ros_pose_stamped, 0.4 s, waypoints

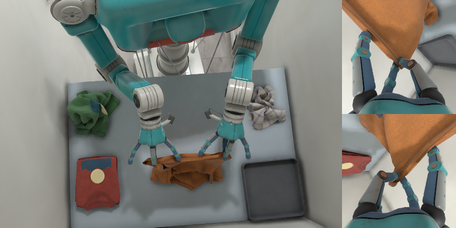R 473 -168 1051, 81 -13 -58, 57 -7 82, 0, tips 0 -5 121, 76 0 122, 0 9 123, -75 0 122. L 505 52 1051, 78 -27 -57, -57 10 -82, 0, tips 0 5 125, 76 0 122, 0 -6 128, -75 0 122. Base. Camera 456 -111 1932, -13 3 -99, 22 98 0
right_pose: {position: {x: 0.4728, y: -0.1684, z: 1.0506}, orientation: {x: 0.670, y: 0.583, z: 0.296, w: 0.352}}
right_gripper: {position: 0.0000}
right_thumb: {thumb_x: 0.0000, thumb_y: -0.0047, thumb_z: 0.1206}
right_index: {index_x: 0.0757, index_y: 0.0000, index_z: 0.1220}
right_middle: {middle_x: 0.0000, middle_y: 0.0087, middle_z: 0.1227}
right_ring: {ring_x: -0.0754, ring_y: 0.0000, ring_z: 0.1220}
left_pose: {position: {x: 0.5052, y: 0.0520, z: 1.0509}, orientation: {x: -0.546, y: 0.698, z: -0.390, w: 0.250}}
left_gripper: {position: 0.0000}
left_thumb: {thumb_x: 0.0000, thumb_y: 0.0047, thumb_z: 0.1250}
left_index: {index_x: 0.0758, index_y: 0.0000, index_z: 0.1221}
left_middle: {middle_x: 0.0000, middle_y: -0.0063, middle_z: 0.1279}
left_ring: {ring_x: -0.0750, ring_y: 0.0000, ring_z: 0.1222}
base: {forward: 0.0000, left: 0.0000, turn_left: 0.000}

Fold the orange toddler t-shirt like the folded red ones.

right_pose: {position: {x: 0.4274, y: -0.1622, z: 1.0066}, orientation: {x: 0.685, y: 0.598, z: 0.266, w: 0.320}}
right_thumb: {thumb_x: 0.0000, thumb_y: 0.0227, thumb_z: 0.0945}
right_index: {index_x: 0.0761, index_y: 0.0000, index_z: 0.1213}
right_middle: {middle_x: 0.0000, middle_y: -0.0312, middle_z: 0.0787}
right_ring: {ring_x: -0.0753, ring_y: 0.0000, ring_z: 0.1220}
left_pose: {position: {x: 0.4600, y: 0.0585, z: 1.0077}, orientation: {x: -0.570, y: 0.709, z: -0.346, w: 0.233}}
left_gripper: {position: 0.0005}
left_thumb: {thumb_x: 0.0000, thumb_y: -0.0322, thumb_z: 0.0901}
left_index: {index_x: 0.0762, index_y: 0.0000, index_z: 0.1219}
left_middle: {middle_x: 0.0000, middle_y: 0.0482, middle_z: 0.0673}
left_ring: {ring_x: -0.0749, ring_y: 0.0000, ring_z: 0.1223}
